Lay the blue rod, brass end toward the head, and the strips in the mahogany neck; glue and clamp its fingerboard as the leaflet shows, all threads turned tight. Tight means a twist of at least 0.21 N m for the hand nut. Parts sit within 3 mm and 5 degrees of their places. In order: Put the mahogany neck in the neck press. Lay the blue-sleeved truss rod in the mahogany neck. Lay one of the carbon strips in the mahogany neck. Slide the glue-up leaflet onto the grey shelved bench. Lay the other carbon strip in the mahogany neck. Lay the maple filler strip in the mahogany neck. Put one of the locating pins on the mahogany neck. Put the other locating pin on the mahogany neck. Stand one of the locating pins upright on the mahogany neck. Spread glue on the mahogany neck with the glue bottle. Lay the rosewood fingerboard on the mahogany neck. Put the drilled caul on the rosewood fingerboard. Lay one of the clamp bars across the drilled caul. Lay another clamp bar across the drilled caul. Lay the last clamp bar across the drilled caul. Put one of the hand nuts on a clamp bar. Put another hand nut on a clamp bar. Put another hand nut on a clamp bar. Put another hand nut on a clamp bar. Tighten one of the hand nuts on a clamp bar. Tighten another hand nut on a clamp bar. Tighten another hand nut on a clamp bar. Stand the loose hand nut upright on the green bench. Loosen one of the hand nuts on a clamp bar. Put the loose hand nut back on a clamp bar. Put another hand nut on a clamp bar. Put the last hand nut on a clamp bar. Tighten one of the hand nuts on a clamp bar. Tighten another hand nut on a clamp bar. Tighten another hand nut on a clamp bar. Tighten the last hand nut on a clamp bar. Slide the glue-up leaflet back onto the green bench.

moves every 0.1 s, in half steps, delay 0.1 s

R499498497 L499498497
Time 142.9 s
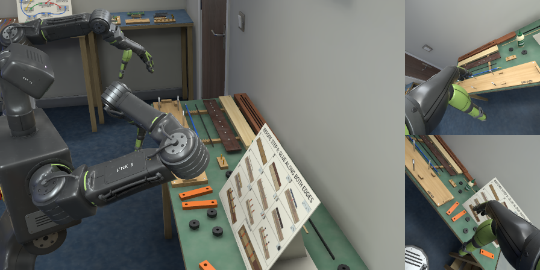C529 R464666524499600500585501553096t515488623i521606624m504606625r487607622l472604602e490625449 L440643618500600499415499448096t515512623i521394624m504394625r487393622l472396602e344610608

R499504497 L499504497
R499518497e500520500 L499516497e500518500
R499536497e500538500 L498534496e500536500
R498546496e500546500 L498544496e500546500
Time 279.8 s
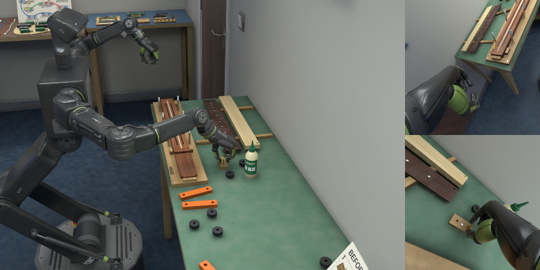C529 R520722599500600501598500520006t515531624i516562625m507543574r490540566l479539560e436673543 L432692775500600500408500540007t517469606i518438608m506456574r490460566l478461560e343674785

Rt500504500i500496500
hold
Rt500504500i500496500
Rt500504500i501496500
Ri501496500
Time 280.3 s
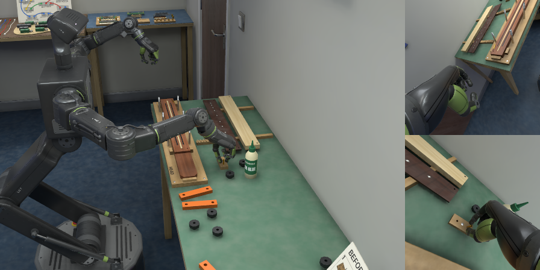C529 R520722599500600501598500520000t515535624i516558625m507543574r490540566l479539560e436673543 L432692775500600500408500540007t517469606i518438608m506456574r490460566l478461560e343674785

Rt500503500i501496500
Rt500504500i500496500
Rt500502499i500498499
Rt501506498i501494498m500500498r500500499l500500498
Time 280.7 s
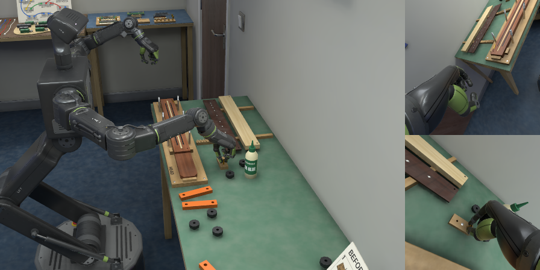C529 R520722599500600501598499520000t515538625i516555626m507543574r490540566l479539560e436673543 L432692775500600500408500540007t517469606i518438608m506456574r490460566l478461560e343674785

Rt501508497i502491496m500500497r500500497
Ri501492497m500500497l501500497
Rt501509497i501492497m500500497r500500497
Rm500500497r500500497l501501497
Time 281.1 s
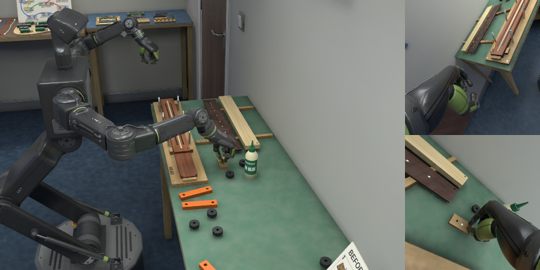C529 R520722599500600501598500520000t515538624i517554625m507543571r490540563l479539557e436673543 L432692775500600500408500540007t517469606i518438608m506456574r490460566l478461560e343674785

Rm500500497
Ri501492497m500500497r500500497l500500498
R498494499m500500497r500500497l500500498
R498486499
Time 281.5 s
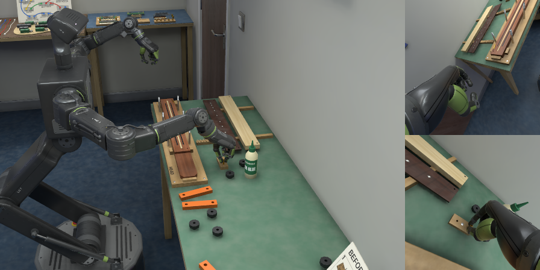C529 R520722599500600501598500520000t515539624i516554625m507544567r491540560l479540554e436673543 L432692775500600500408500540007t517469606i518438608m506456574r490460566l478461560e343674785

R498476499m500500497r499501498l500501498
R498468499
R496452500
R493434500m500501499r500501499l500501499e500472500 Le500500500
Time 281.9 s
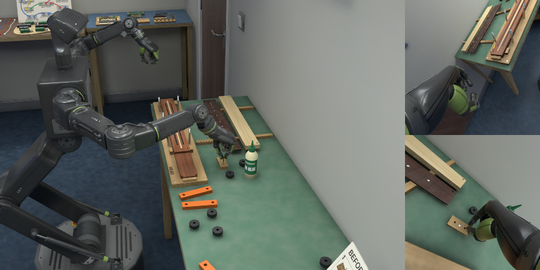C529 R519716599500600500598500520000t515539624i516554625m507544564r490541557l479541552e436672543 L432692775500600500408500540007t517469606i518438608m506456574r490460566l478461560e343674785

R474438512e493474493
R441458529e484484485
R418478540r500501499e482490484
R408492544e480492483
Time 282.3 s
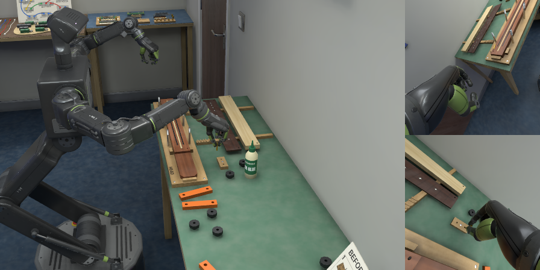C529 R511706603501600500598499520000t515539624i516554625m507545563r490542557l478542551e435667542 L432693775500600499408500540007t517469606i518438608m506456574r490460566l478461560e343674784

R408496544e486494489
R410500545
R421508540
R439522530
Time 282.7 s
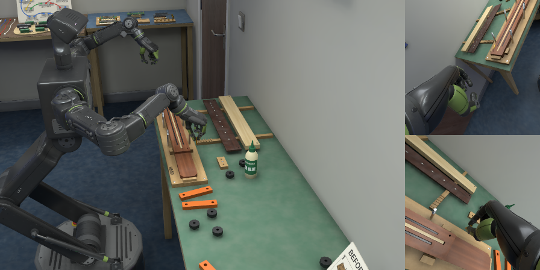C529 R491705613501600500598499520000t515539624i516554625m507545563r490542556l478542551e431666539 L432692775500600499408500540007t517469606i518438608m506456574r490460566l478461560e343675785

R462528519
R484526507
R494518501
R498508499
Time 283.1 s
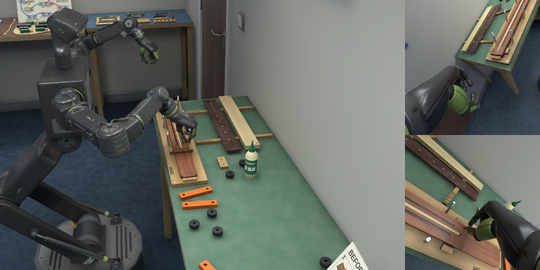C529 R485711616500600500598500520000t515539624i516554625m507545563r490542556l478542551e431667539 L432692775500600499408500540007t517469606i518438608m506456574r490460566l478461560e343675785

hold
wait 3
R500500500
R500502500
R500502500
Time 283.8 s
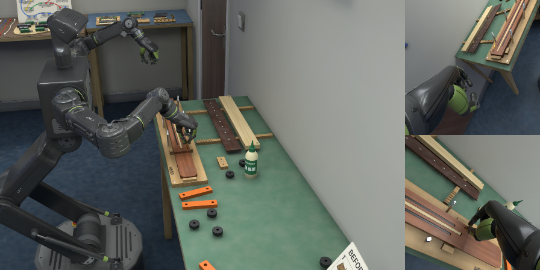C529 R485712616500600500598500520000t515539624i516554625m507545563r490542556l478542551e431668539 L432692775500600499408500540007t517469606i518438608m506456574r490460566l478461560e343675785

R501502498
R501504498
hold
hold
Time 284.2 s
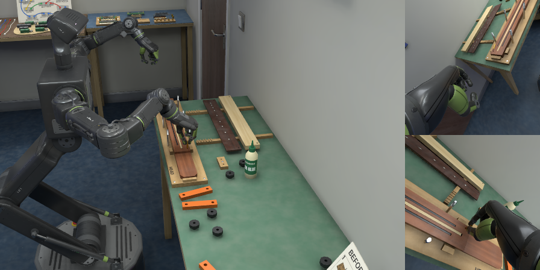C529 R485713616500600500598500520000t515539624i516554625m507545563r490542556l478542551e431668539 L432692775500600499408500540007t517469606i518438608m506456574r490460566l478461560e343675785

R498500499
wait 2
R499500497
R499504497
R498506499
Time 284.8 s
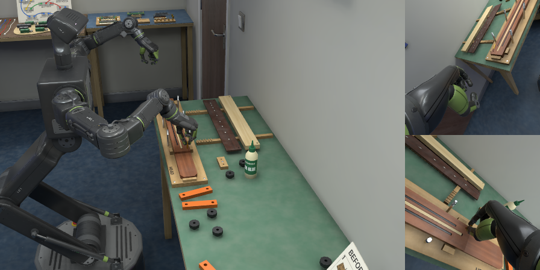C529 R485713616500600500598500520000t515539624i516554625m507545563r490542556l478542551e431668539 L432692775500600499408500540007t517469606i518438608m506456574r490460566l478461560e343675785

R498504499t500506498i501494498r500501500
R498502499t500502499i500498499r500501500
Rt500499500i500501500r500499500
Rt500497500i499503500r500499500
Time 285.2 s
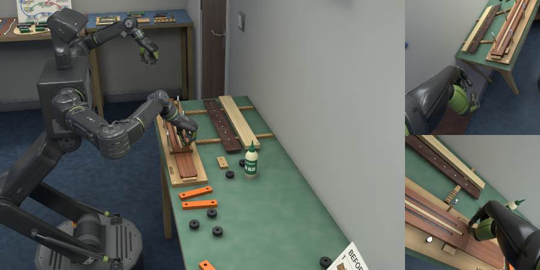C529 R485714616500600500598500520000t515538624i516554625m507545563r490543556l478542551e431669539 L432692775500600499408500540007t517469606i518438608m506456574r490460566l478461560e343675785

Rt500495500i499505500
hold
Ri499504500m500499503r500499502l500499502
Rm500500504r500499506l500499503
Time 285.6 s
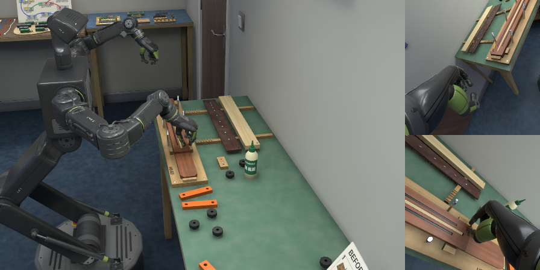C529 R485714616500600500598500520003t515534624i516559625m507545563r490542556l478542551e431669539 L432692775500600499408500540007t517469606i518438608m506456574r490460566l478461560e343675785

Rt500499500i500502500m500497505l501497504
Rm499499506l501499505
Rr500500502
Rm500501504r500500502l500500503
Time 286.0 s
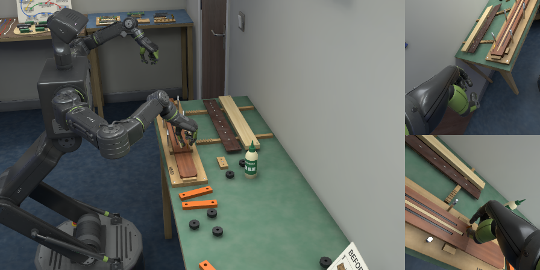C529 R485714616500600500598500520004t515533624i516562625m507542569r490541562l479539556e431669539 L432692775500600499408500540007t517469606i518438608m506456574r490460566l478461560e343675785

Rr500500502
R499496497m500500502r500500502l500500502 L498496499
R499488497m500501502r500500502 L499488497
R499476497 L503478492500498500500i500501500
